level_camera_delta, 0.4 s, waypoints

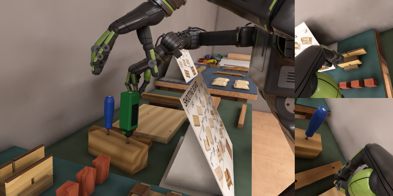R -24 233 919, -11 99 -2, -94 -11 -33, 0, tips 15 38 124, 23 49 125, 7 54 125, -10 41 63, -22 39 57. L -37 88 543, 0 100 0, 100 0 2, 96, tips 15 12 123, 21 -106 124, 4 -106 125, -13 -107 122, -28 -104 102. Base. Camera 408, 2 26 97, 100 -7 0

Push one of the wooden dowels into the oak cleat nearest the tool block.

R468520499500500501500t500502499i501503500m500499499r500500501l500500500 L501499500500500500500 B500500500
